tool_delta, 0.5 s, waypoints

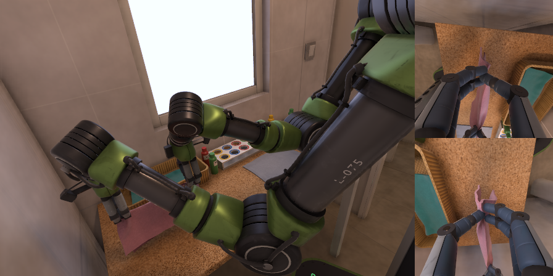R -101 366 460, 1 100 0, 53 0 -85, 0, tips 0 -7 142, 12 8 144, -12 8 145. L -267 366 357, 1 100 0, -53 0 85, 0, tips 0 1 139, 12 -2 143, -12 -4 144. Base. Camera 517, -6 45 89, 99 13 0

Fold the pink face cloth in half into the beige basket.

R511494499t500518490i500484492m500484492 L489506499t500487492i500512494m500515492 B500500500
